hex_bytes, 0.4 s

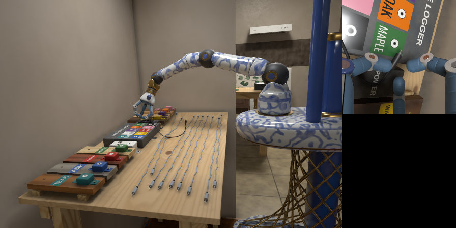R -198 322 1321, -44 84 -33, -85 -26 45, 25, tips 0 -20 132, 18 10 132, -18 11 132. Base. Camera 395, -1 23 97, 100 6 0

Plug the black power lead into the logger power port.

75E7E18AC8B884D733E8180081280A8098108197F77FB819800800800
